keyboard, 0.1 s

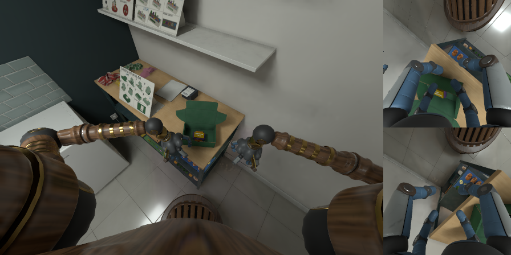R 296 730 299, 0 100 8, -64 -6 76, 80, tips 0 -50 179, 50 0 179, 0 50 179, -50 0 179. L -56 736 331, 42 91 -4, -71 30 -64, 84, tips 0 51 179, 27 0 173, 0 -52 179, -26 0 173. Base. Head 5 55. Camera 862, 0 82 57, 100 0 0

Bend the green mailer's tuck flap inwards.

R> a16 r11 w12 i2 x1 L> a16 w16 k1 l3 x4 index 2 0 0 ring -2 0 1
